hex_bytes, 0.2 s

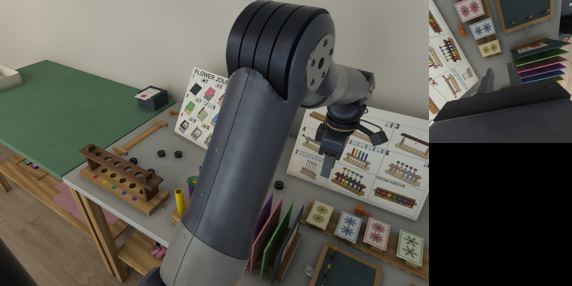R 277 480 530, 0 100 0, -55 0 -84, 32. Base. Camera 727, -1 60 80, 100 2 0

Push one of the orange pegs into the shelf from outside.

8CE6F29607FC8007D9B54800800800
